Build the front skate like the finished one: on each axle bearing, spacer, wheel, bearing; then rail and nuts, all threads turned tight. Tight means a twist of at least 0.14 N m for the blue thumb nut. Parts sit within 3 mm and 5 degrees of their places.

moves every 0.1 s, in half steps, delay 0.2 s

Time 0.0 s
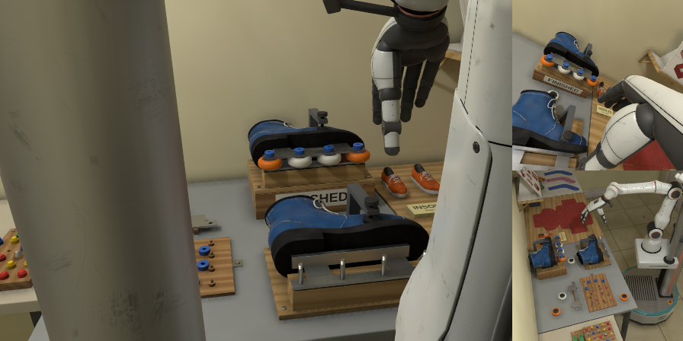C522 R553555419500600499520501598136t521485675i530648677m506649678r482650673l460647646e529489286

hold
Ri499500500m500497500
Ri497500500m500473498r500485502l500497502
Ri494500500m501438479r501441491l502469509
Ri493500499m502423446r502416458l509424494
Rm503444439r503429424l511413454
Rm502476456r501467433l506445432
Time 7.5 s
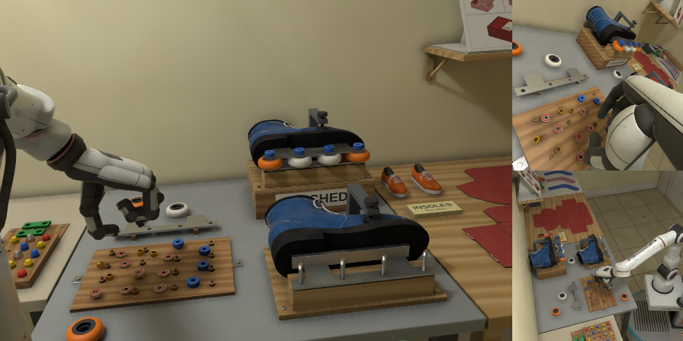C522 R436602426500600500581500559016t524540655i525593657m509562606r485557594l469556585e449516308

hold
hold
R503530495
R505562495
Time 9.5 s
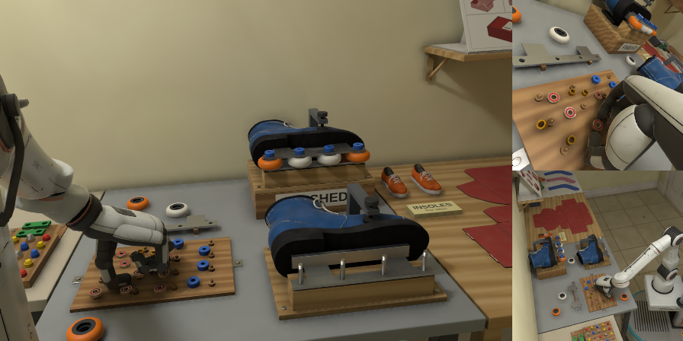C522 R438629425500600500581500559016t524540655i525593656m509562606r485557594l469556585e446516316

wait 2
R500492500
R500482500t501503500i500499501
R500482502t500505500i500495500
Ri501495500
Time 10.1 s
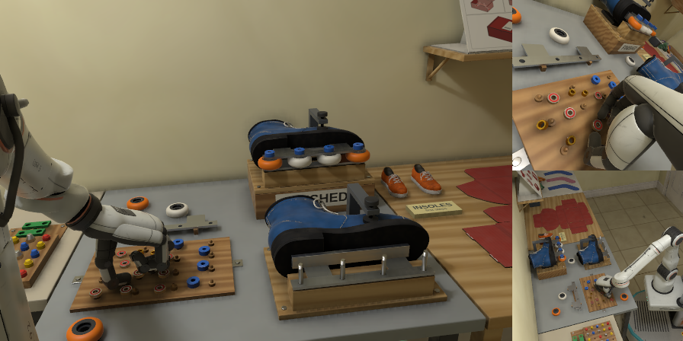C522 R438627425500600500581500559016t524540655i524593657m509562606r485557594l469556585e446516315

Rt500503500i501495500
Rt500502500i501495500
Ri500495500
Rt500502500i500495500
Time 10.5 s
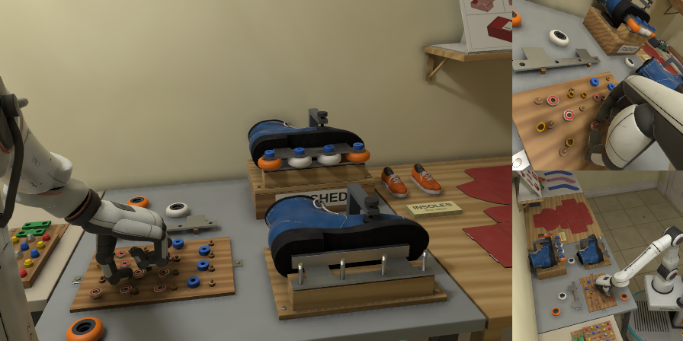C522 R438626425500600500581500559009t524545655i525588657m509562606r485557594l469556585e446516315

Rt500503500i500495500
Rt500504500i501495500
Rt500500499i500499499
Rt501503497i501496497m500500498r500500498l501500499
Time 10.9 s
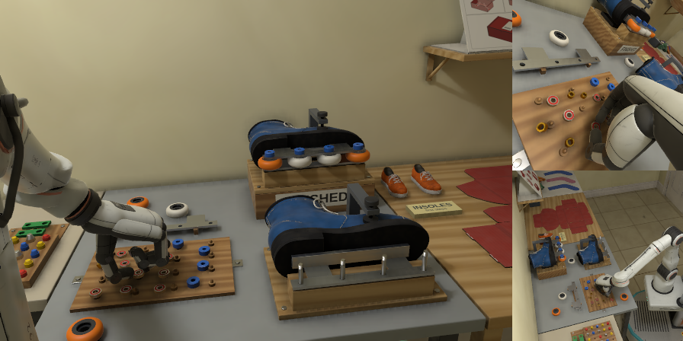C522 R438626425500600500581500559004t524547656i525583658m509562606r485557594l469556585e446516315

Rt501507496i501493496m500499495r501500496l501501496
Rt501510495i502490495
Rt501510496m500500495r500500496l501501496
Ri502491496m500500495r500500496l501501497
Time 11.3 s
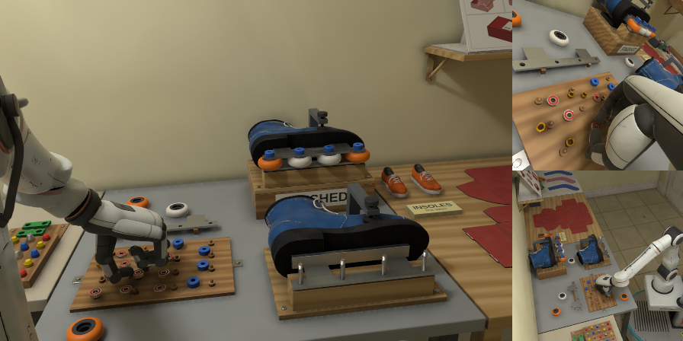C522 R438626425500600500581500559004t525547654i526583657m509561602r486557591l470556582e446516315

Rt500506498i501494498r500500496l501501497
Rt500505498i500495498m500500496r500501496l500501497
Rm500500496r500501496l500501497
R502498498m500500496r500501496l500501497
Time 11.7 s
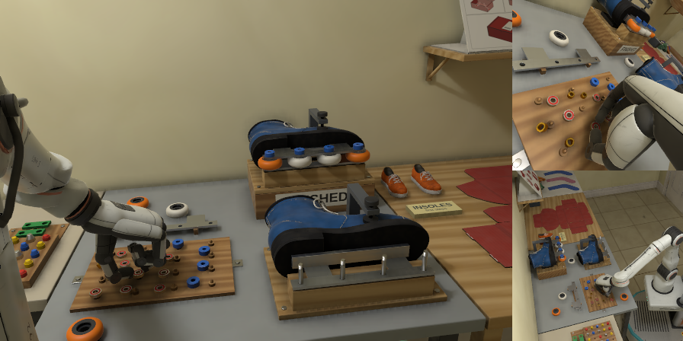C522 R438626425500600500581500559004t525547655i526582657m509561597r486557586l470557578e446516315

R502494498m500500496r499501496l500501497
R502486498
R502478498m500502498r499502498l500501498
R513468496
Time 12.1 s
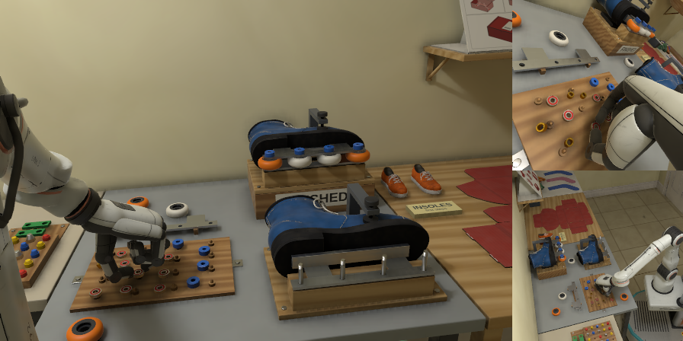C522 R438626425500600500581500559004t525547655i525582657m509561592r486558582l469559574e446516315

R529462493
R552456484m500501499r500502499
R569452479t500506498
R585450474t500507498i501494497
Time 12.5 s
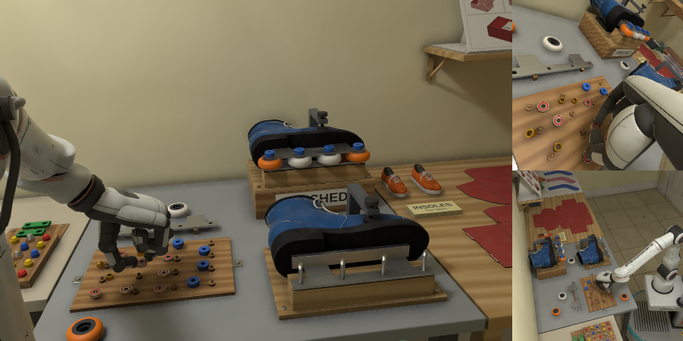C522 R442618424500600500581500559005t525547655i525582657m509563590r486560580l469560573e448516311

R589450474t501508497i502493496
R591448473t501509497i502491496
R591448475t501510496i502491495
R591450475t501511495i501490494
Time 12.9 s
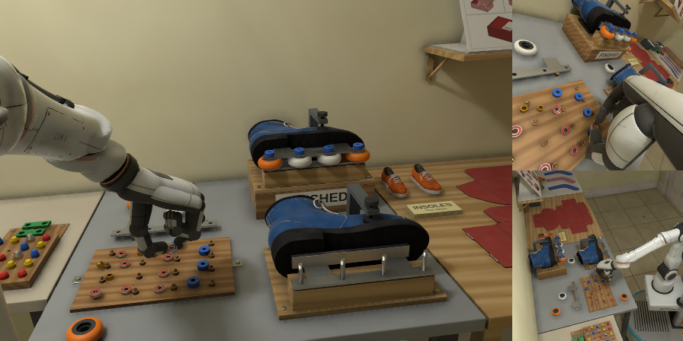C522 R463607418499600500581501559005t524547655i526582657m509564589r486561580l469560573e452515296

R593450473499502496500
R593454473i502490495
R595462473
R599472472
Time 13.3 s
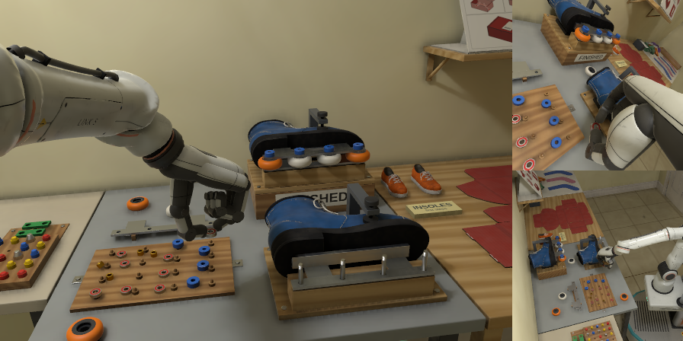C522 R480597413499600500581501559005t524547655i525582657m509564589r486561580l469560573e450516289

R603482471
R603492471
R603500471
R601506472
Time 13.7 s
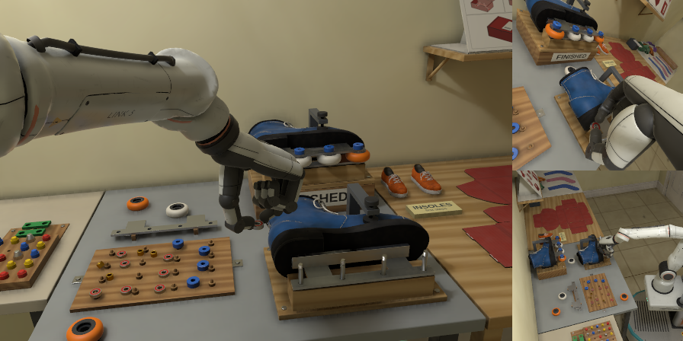C522 R501592407499600500581501559005t524547655i526582657m509564589r486561580l469560573e446517287

R595514473
R583524477
R564534482
R545534488
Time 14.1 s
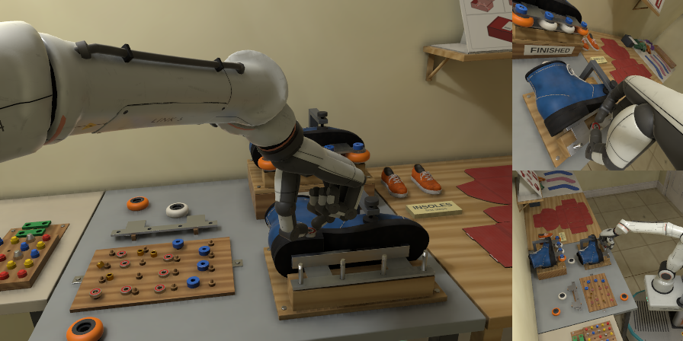C522 R522594401499600499581501559005t524547655i526582657m509564589r486561580l469560573e444516291

R531530492
R516516497
R506506499
R500500500t501509496i501491496
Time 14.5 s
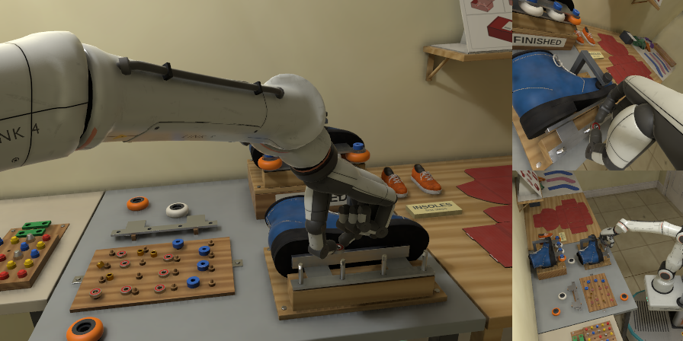C522 R531601399499600499581501559005t524547655i526582657m509564589r486561580l469560573e445516296

R498500500502500498500t501506497i500494497m500500499r500501499l500500499
Rt501505498i500495498
hold
hold
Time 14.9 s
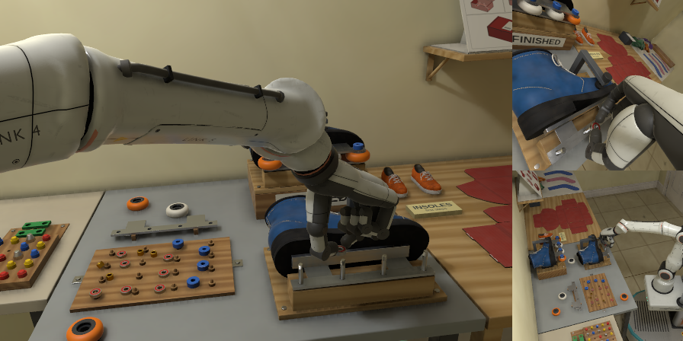C522 R531601399500600500581500559005t525547655i525582657m509564589r486561579l469560572e446516296

hold
hold
R498500500
hold
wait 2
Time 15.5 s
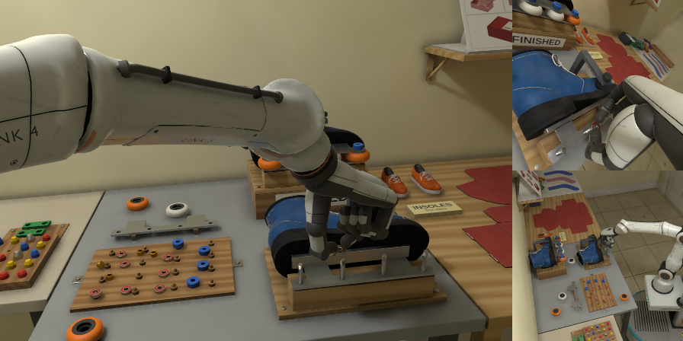C522 R531601399500600500581500558005t525547655i525582657m509564588r486562579l468560572e445516296

R504508499
R508516501
R508516501
R506508501500500500500
R506506499
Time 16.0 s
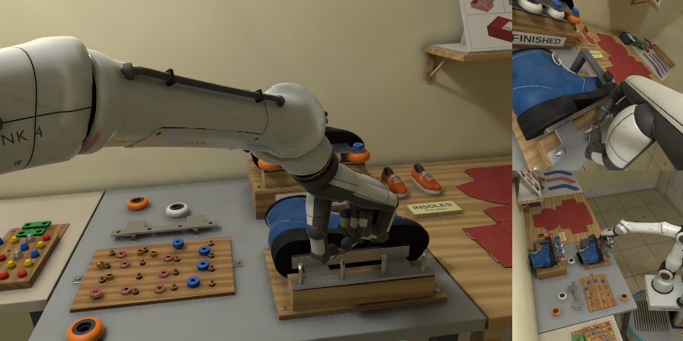C522 R532604400500600500581500558005t525547655i525582657m509564588r486562579l468560572e446515297

R504506499
R502504500
hold
hold
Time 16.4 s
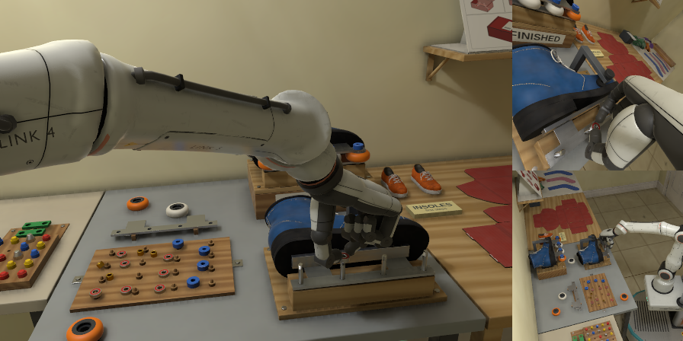C522 R533605400500600500581500559005t525547655i525582657m509564588r486562579l468560572e447515298

R500502500
R500504500
hold
R500500498
hold
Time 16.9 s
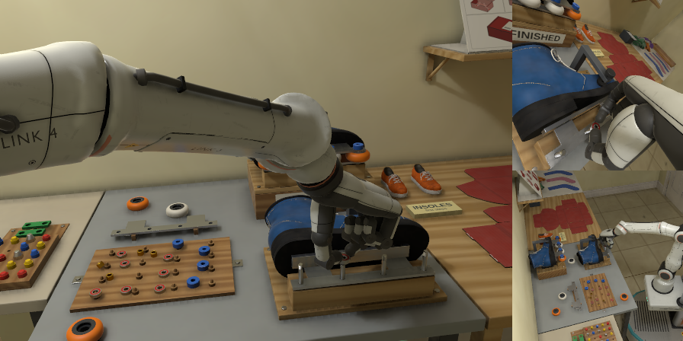C522 R533606400500600500581500559005t525547655i525582657m509564588r486562579l468560572e447515298

hold
R500506500t500507497i501494497m500500501r499499501l501500501
R500512500t501511495i502490494m500500502l501499502
R498516500t501513494i503487493l501499501
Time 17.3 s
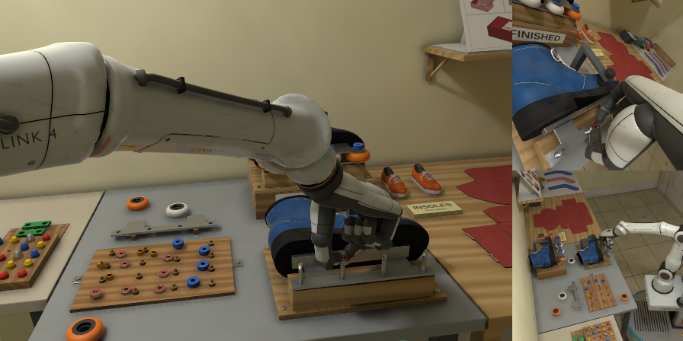C522 R533606400500600500581500559005t525547655i525582657m509564588r486562579l468560572e447515298

R498516498t501514494
R500524498t501516493i503485493m500500499r500501499
R500532500t502519492i503483491
R498538500t502522490i503480489
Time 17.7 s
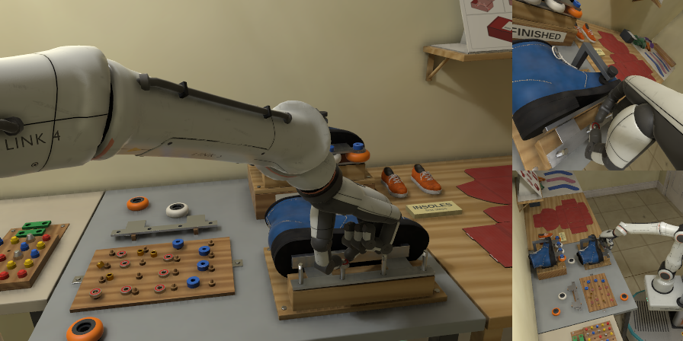C522 R533608400500600500581500559005t525547655i526582657m509564590r485561580l469559573e447515299

R498540500t503524488i503478487l500501500
R498542500t504527486i503476485
R498540500t506529484i503473483
R500528498
